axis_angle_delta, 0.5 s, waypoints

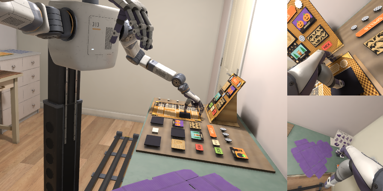R 478 -260 478, 0 0 -100, 100 0 0, 96, tips 15 -12 123, 21 106 124, 4 106 125, -13 107 122, -28 104 102. L 351 613 40, 4 2 -100, -89 -45 -5, 77, tips 16 -1 125, 24 -93 125, 6 -93 125, -10 -41 66, -22 -39 59. Base. Camera 884 -794 517, -52 81 -26, 82 56 10

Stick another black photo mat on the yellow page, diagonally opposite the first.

right position: -0.1 -0.1 0.0; rotation: 0.80 -0.59 -0.12 0.1; thumb: 0.0 0.0 0.0
left position: 0.4 -9.9 2.5; rotation: 0.02 -0.93 0.36 0.4; gripper: 7.9; thumb: 0.0 0.0 0.0; index: 0.0 0.0 0.0; middle: 0.0 0.0 0.0; ring: 0.0 0.1 -0.1; little: 0.0 0.0 0.0
base: 0.0 0.0 0.0
